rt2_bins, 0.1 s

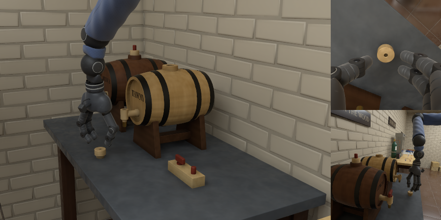R 472 272 73, 4 15 -99, -79 61 6, 49, tips 0 -37 176, 15 36 178, -15 35 178. Camera 512 -1017 521, 14 96 -26, 99 -14 1

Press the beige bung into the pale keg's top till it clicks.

0 129 128 122 128 128 128 171 128 128 128 128 128 128 128 128 128
